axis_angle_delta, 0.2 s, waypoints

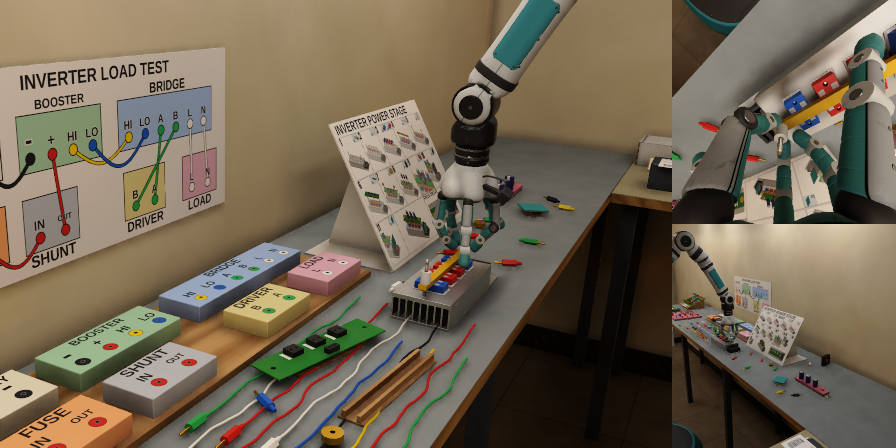R 548 -22 84, 0 -6 -100, 100 0 0, 23, tips 0 -19 146, 105 -34 136, 11 16 146, -12 16 146, -105 -34 136. Base. Camera 168 1255 523, 43 -85 -30, -89 -46 5

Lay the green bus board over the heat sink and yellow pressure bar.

position: 0.0 0.0 0.0; rotation: 0.97 -0.23 0.10 0.2; gripper: 2.3; thumb: 0.0 0.0 0.0; index: 0.6 -0.2 -0.5; middle: 0.0 0.0 0.0; ring: 0.0 0.0 -0.1; little: -0.5 -0.2 -0.4
base: 0.0 0.0 0.0
